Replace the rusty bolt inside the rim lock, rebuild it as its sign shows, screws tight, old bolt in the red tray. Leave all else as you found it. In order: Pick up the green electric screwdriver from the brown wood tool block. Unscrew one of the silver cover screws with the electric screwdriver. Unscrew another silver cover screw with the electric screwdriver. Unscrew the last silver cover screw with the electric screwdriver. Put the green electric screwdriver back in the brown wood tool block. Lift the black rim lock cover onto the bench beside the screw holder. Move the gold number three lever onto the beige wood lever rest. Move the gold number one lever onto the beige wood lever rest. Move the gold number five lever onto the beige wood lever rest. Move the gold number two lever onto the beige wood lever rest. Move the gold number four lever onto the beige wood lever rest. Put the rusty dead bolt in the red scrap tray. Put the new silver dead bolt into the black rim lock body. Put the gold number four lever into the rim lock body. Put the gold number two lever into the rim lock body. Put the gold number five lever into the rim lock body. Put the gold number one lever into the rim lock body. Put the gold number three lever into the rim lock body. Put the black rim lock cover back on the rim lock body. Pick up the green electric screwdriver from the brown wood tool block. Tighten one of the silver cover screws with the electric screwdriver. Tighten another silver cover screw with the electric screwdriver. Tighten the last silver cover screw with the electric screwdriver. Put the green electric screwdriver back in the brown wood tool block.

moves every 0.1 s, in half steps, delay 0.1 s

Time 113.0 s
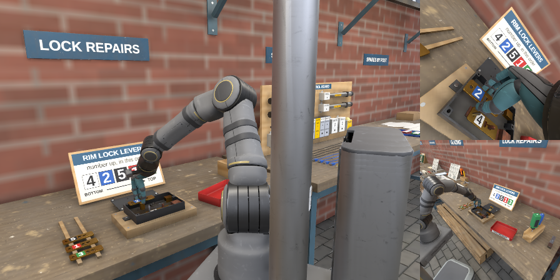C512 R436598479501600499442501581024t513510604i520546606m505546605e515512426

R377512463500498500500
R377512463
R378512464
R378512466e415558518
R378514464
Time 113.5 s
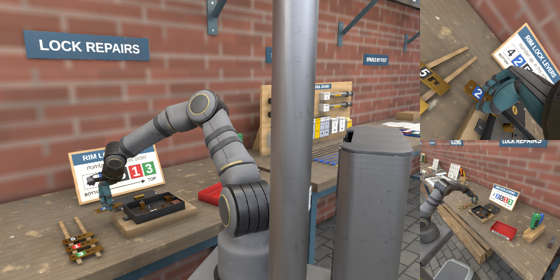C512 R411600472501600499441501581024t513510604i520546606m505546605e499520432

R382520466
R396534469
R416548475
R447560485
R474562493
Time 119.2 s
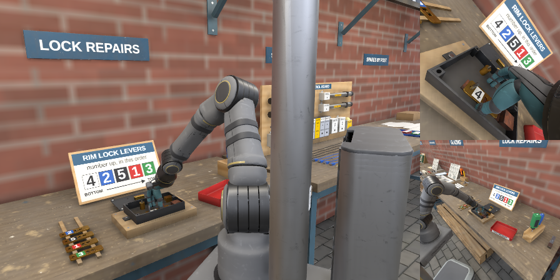C512 R451608483499600501441499581052t513508605i520572605m506572605e516512426

hold
Ri500495500m500495500
Ri500495500m500495500
Ri500495500m500495500
Ri500495500m500495500
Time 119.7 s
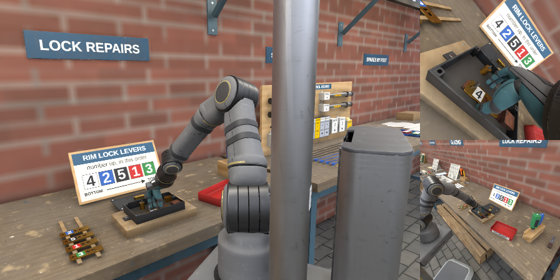C512 R451608483499600501441499581045t512508605i520566605m506566605e516512426

Ri500495500m500495500
Ri500495500m500495500
Ri500495500m500495500
Ri500495500m500495500
Ri500495500m500495500
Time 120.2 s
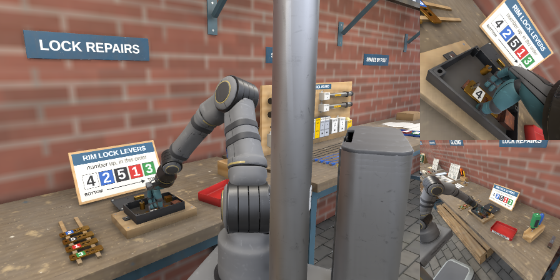C512 R451608483499600501441499581037t512508605i520558605m506558605e516512426

Ri500495500m500495500
Ri500495500m500495500
Ri500495500m500495500
Ri500495500m500495500
Ri500495500m500495500
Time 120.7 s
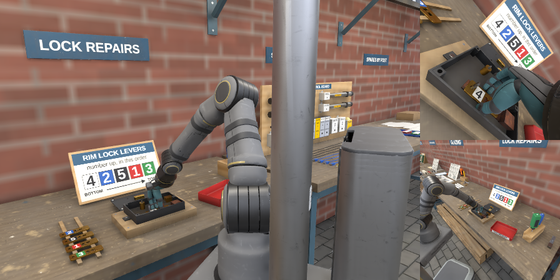C512 R451608483499600501441499581030t512508605i520551605m506550605e516512426

Ri500495500m500495500
Ri500494500m500495500
Rt500506499i500499499m500499499
R500502500t500511499i499499498m500499498
Rt500515499i499498498m499498498
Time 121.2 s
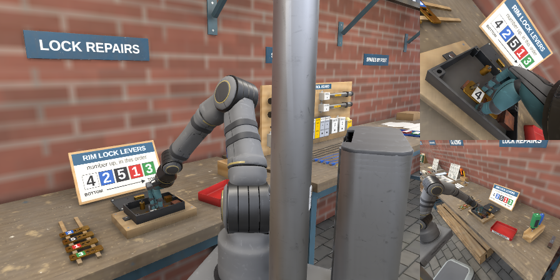C512 R451608483499600501441499581025t513507605i520545606m506545606e516512426

Rt501512499i499496498m499496498
Rt501512499i499494499m499494498
hold
hold
hold
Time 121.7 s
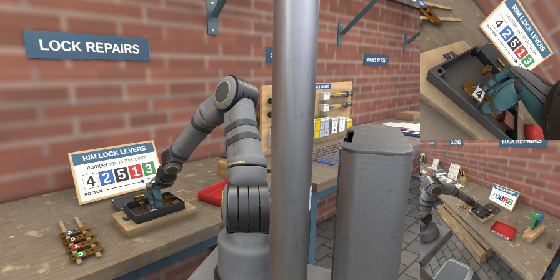C512 R451608483499600501441499581023t513510604i520545606m505546605e516512426

R500484500500502500500
R503466499
R503446499
R496438498500502500500
R463446496
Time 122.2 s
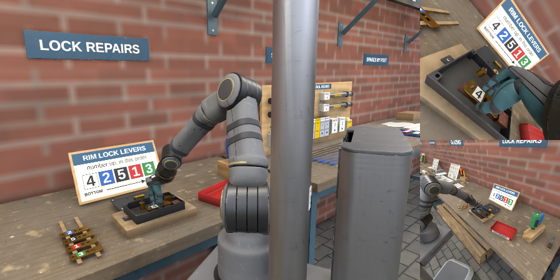C512 R452603483499600501442499581024t513509604i520546606m505546605e518510423

R425462492
R390484489e456524535
R372500485500498500500e439536547
R365508484e430546551
R364510483
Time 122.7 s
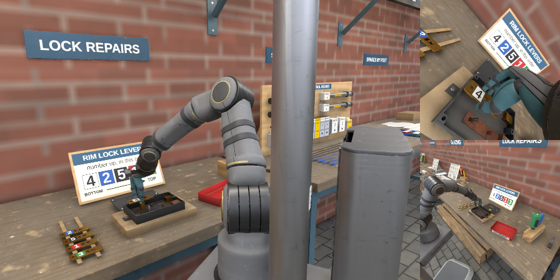C512 R434597481499600501442499581024t513510604i520546606m505546606e514512426

R364512483
R365512484
R364512483500498500500
R364510486
R363512485
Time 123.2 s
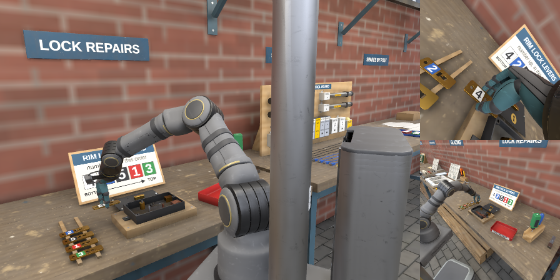C512 R406600478500600500441499581024t513510604i520546606m505546606e496524434

R367518485t499512499i499494497
R382534487
R404550489
R439562495
R470562497
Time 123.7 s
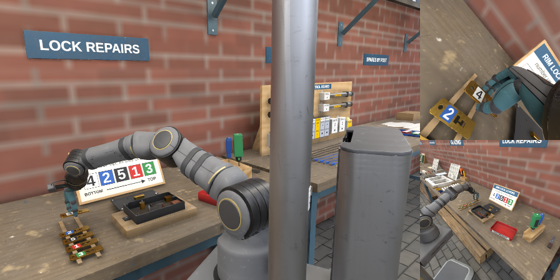C512 R381606475500600500441500581024t511509604i520545605m505546606e474543432

R491552500t502513499
R499538502e497524505
R500522500
hold
hold
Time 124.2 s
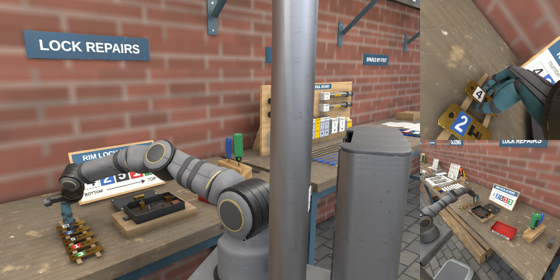C512 R379616474500600501441499580024t512509604i520545605m505546606e470552431

hold
Rt501509500i499496499m500496498
Rt500503500i500499500m500498500
Rt500499500i500501500m500501500
Rt500499500m500501500
R502500501t500498500i500502500m500502500
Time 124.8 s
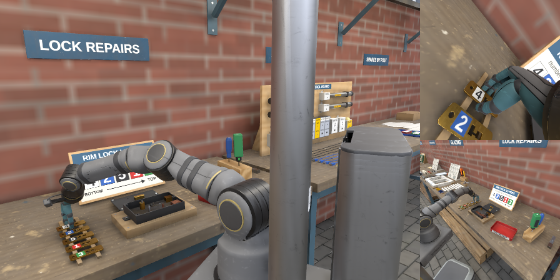C512 R379616474499600501441499580026t512508605i521546606m505547606e470552431

Rt500498500i500503500m500503500
Rt500496500i500507500m500507500
Rt501493500i500514500m500516500
Rt501491499i500519500m500521499
Rt501495500i500518500m500517500
Rt500499500
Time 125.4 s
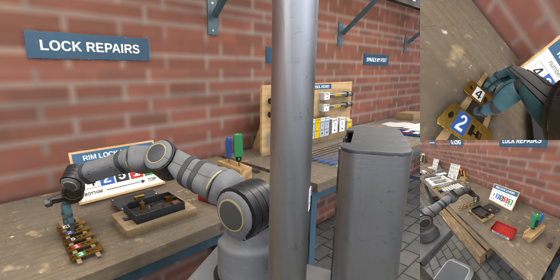C512 R379616474499600501441499580049t513501605i521561606m505563606e470552431

Rt500503500m500504500
Rt500504500i499502500
Rt500505500
Rt500505500
hold
R500496500
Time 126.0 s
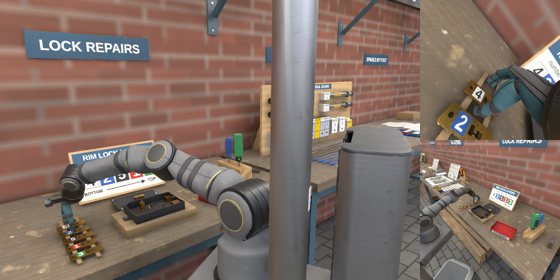C512 R379616474499600501441499580055t513505604i520572606m505572606e470552431

R499480502
R504460502
R518432505499508502500
R539418507498518504500
R564424512498532508500
